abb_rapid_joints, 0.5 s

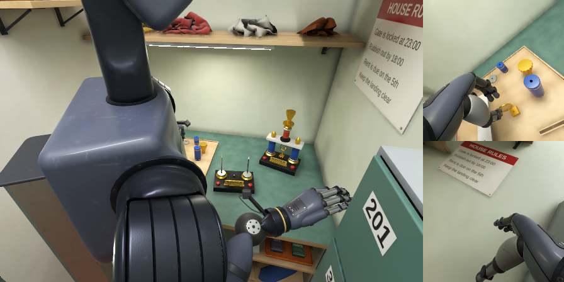R joints -11 13 -38 128 -70 -45 63, 469 -83 1138, 84 -2 -54, 54 -2 84, 96, tips 15 -12 123, 21 106 124, 4 106 125, -13 107 122, -28 104 102. L joints -42 27 50 102 29 -54 31, 196 659 935, 0 0 -100, -50 -86 0, 21, tips 15 -29 124, 23 -65 126, 6 -65 125, -10 -40 66, -21 -39 59. Torso joints 879. Base. Camera 78 -361 1602, 24 80 -55, 96 -29 -1
T_ROB_R: MoveAbsJ [-10.7,12.8,-38.3,128.2,-70.3,-44.9,63.4], vmax, fine, tool0;
T_ROB_R: g_MoveTo 96.0;
T_ROB_R: Set_thumb [15.0,-12.1,123.0];
T_ROB_R: Set_index [21.1,105.7,124.2];
T_ROB_R: Set_middle [3.9,106.4,125.3];
T_ROB_R: Set_ring [-12.5,106.7,121.6];
T_ROB_R: Set_little [-28.2,104.4,102.2];
T_ROB_L: MoveAbsJ [-42.2,26.5,49.7,101.8,28.9,-54.5,30.5], vmax, fine, tool0;
T_ROB_L: g_MoveTo 20.8;
T_ROB_L: Set_thumb [15.2,-29.1,124.4];
T_ROB_L: Set_index [23.5,-65.0,125.9];
T_ROB_L: Set_middle [6.4,-65.0,125.1];
T_ROB_L: Set_ring [-9.6,-40.1,65.8];
T_ROB_L: Set_little [-21.1,-39.4,59.1];
Set_torso [879.4];
Set_base [0.0,0.0,0.0];

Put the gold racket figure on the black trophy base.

T_ROB_R: Set_thumb [14.9,-12.0,123.1];
T_ROB_R: Set_index [21.1,105.6,124.3];
T_ROB_R: Set_middle [3.9,106.3,125.3];
T_ROB_R: Set_ring [-12.6,106.7,121.6];
T_ROB_R: Set_little [-28.2,104.3,102.2];
T_ROB_L: MoveAbsJ [-39.1,25.0,46.5,96.5,25.9,-50.0,30.0], vmax, fine, tool0;
T_ROB_L: g_MoveTo 20.7;
T_ROB_L: Set_thumb [14.8,-28.7,124.4];
T_ROB_L: Set_ring [-9.7,-40.0,65.7];
T_ROB_L: Set_little [-21.6,-39.4,58.4];
Set_base [0.0,0.1,0.0];
